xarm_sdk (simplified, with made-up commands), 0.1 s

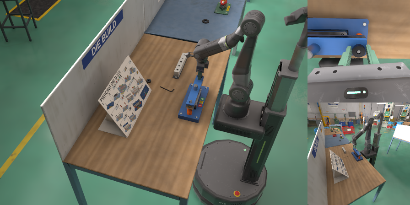R 324 -99 144, 0 0 -100, 10 -99 0, 36. Base. Camera 82 1444 1493, 24 -65 -72, -95 -32 -2
arm.set_servo_cartesian([323.9, -99.5, 143.6, -180.0, 0.0, 5.9])
arm.set_gripper_position(281)
base.move(0.0, 0.0, 0.0)

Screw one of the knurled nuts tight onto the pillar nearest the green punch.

arm.set_servo_cartesian([323.9, -99.5, 144.3, -179.9, 0.0, 5.2])
arm.set_gripper_position(321)
base.move(0.1, -0.1, 0.0)
